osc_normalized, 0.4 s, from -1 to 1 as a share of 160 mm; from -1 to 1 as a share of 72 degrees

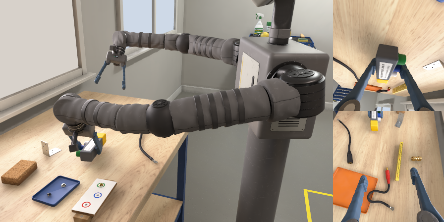R 640 -476 163, 21 55 -81, 98 -10 19, 124. L 670 -43 43, -8 -49 -87, 98 -18 1, 62. Camera 429 963 619, -5 -92 -39, -100 4 2

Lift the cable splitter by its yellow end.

[0.000, 0.000, 0.000, 0.000, 0.000, 0.000, -1.00, -0.206, 0.170, -0.002, -0.008, 0.007, -0.209, 0.15]
